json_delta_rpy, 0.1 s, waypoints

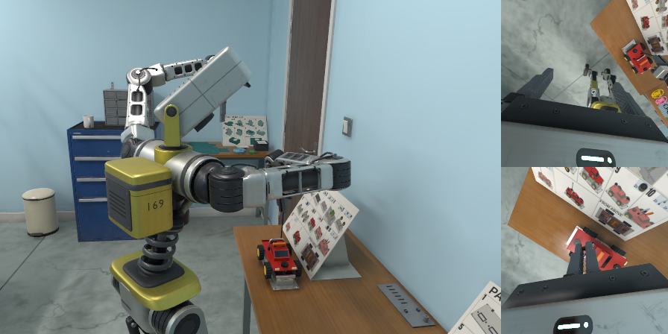R 471 -44 221, 33 5 -94, 18 -98 1, 6. L 421 313 517, 0 0 -100, 0 -100 0, 110. Base. Camera -478 -829 721, 67 69 -27, 72 -69 4

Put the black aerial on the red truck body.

{"right": {"position": {"x": -0.1, "y": -7.4, "z": -5.5}, "rotation": {"roll": 0.5, "pitch": -2.0, "yaw": 0.0}, "grip": 0.00}, "left": {"position": {"x": 0.0, "y": -0.4, "z": 0.2}}, "base": {"forward": 0.1, "left": 0.1, "turn_left": 0.0}}
